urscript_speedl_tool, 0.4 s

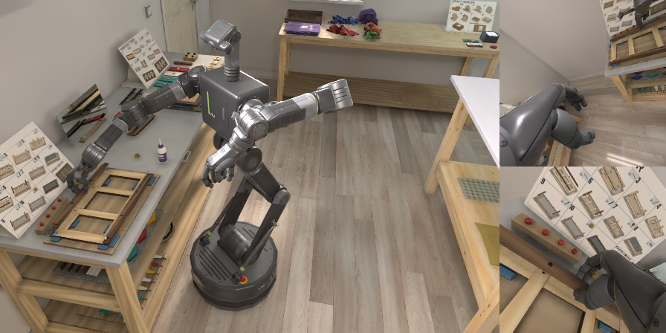R -694 1048 1159, 1 100 1, -98 1 18, 17, tips 15 31 124, 24 63 125, 6 62 125, -10 36 60, -21 41 52. L -86 758 895, 0 100 1, 93 0 36, 46, tips 15 -16 124, 24 -77 125, 6 -77 125, -10 -40 66, -22 -39 60. Base. Camera 1119, 1 62 79, 100 -1 0

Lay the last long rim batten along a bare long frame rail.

speedl(in_tool([-0.001, -0.001, 0.018, 0.00, 0.00, 0.00]), a=5) # right
rq_move(250) # right
set_thumb([0.000, 0.000, 0.000]) # right
set_index([0.000, 0.000, 0.000]) # right
set_middle([0.000, 0.000, 0.000]) # right
set_ring([0.000, 0.000, 0.000]) # right
set_little([0.000, 0.000, 0.000]) # right
speedl(in_tool([0.000, 0.000, 0.000, 0.00, 0.00, 0.00]), a=5) # left
rq_move(133) # left
set_thumb([0.000, 0.000, 0.000]) # left
set_index([0.000, 0.000, 0.000]) # left
set_middle([0.000, 0.000, 0.000]) # left
set_ring([0.000, 0.000, 0.000]) # left
set_little([0.000, 0.000, 0.000]) # left
set_base([0.000, 0.000, 0.000])
